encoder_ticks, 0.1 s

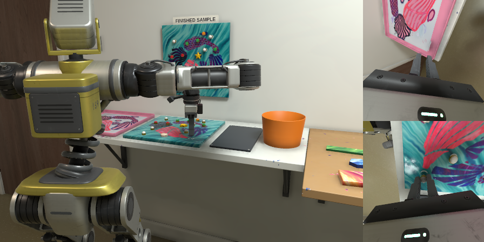R joints 106 86 -115 130 -96 82 -46, 307 -334 46, 0 0 -100, 100 1 0, 17. L joints 116 80 -116 126 -104 56 -59, 445 282 131, 54 -20 -82, -77 28 -57, 14. Torso joints 340. Base. Camera -869 -394 416, 96 8 -27, 8 -100 -2
3253,3031,736,3532,961,2981,1519,17,3372,2960,723,3486,867,2684,1377,14,340,0,0,2048

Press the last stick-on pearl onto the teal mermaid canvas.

3226,3026,722,3527,933,2949,1524,0,3372,2960,723,3486,866,2684,1377,14,340,0,0,2048
